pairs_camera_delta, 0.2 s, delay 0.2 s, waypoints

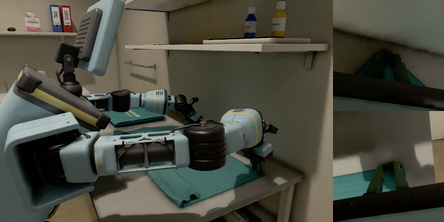R 344 212 864, 31 85 42, 51 23 -83, 22. L 200 83 1320, 61 60 52, 49 23 -84, 22. Base. Camera 1236, 0 -96 -27

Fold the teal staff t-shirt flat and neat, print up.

R: position x=-2 y=+3 z=+4 rotation rx=+0.2 ry=-0.4 rz=+0.4 grip=-2 | L: position x=+0 y=+2 z=+2 rotation rx=-0.1 ry=-0.5 rz=+0.4 grip=-2 | base forward=+0 left=+0 turn_left=+0.0
